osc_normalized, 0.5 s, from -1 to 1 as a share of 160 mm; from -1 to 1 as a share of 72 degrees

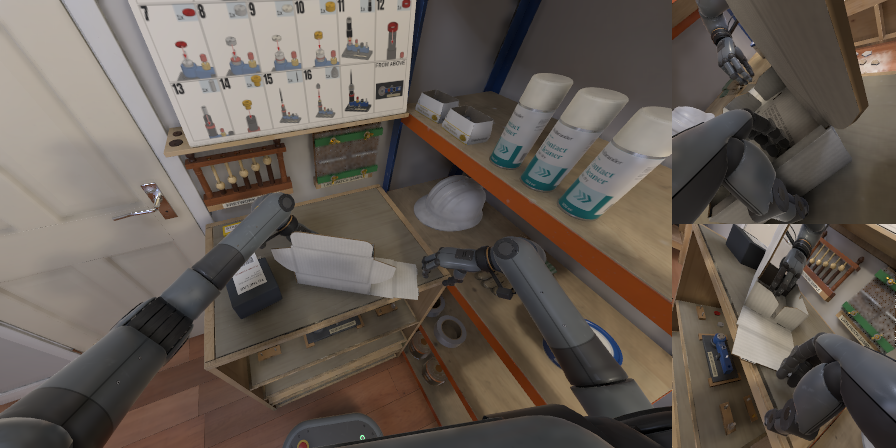R 453 -346 38, 8 11 -99, 59 79 14, 40, tips 17 19 124, 26 75 125, 6 75 124, -13 40 67. L 558 13 27, -2 -3 -100, 32 95 -3, 64, tips 17 -6 124, 27 -87 125, 6 -87 125, -13 -40 67. Base. Head -7 47. Camera 126 -10 654, 68 -8 -73, -12 -99 0

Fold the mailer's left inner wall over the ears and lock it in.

[0.001, -0.001, -0.054, -0.039, 0.033, 0.027, 0.17, 0.000, 0.000, 0.000, 0.000, 0.000, 0.000, 0.000, 0.000, 0.000, 0.000, 0.000, 0.000, 0.000, 0.000, 0.000, 0.000, 0.000, 0.000, -0.32, 0.000, 0.000, 0.000, 0.000, 0.000, 0.000, 0.000, 0.000, 0.000, 0.000, 0.000, 0.000, 0.000, 0.000, 0.000, 0.000, 0.000]
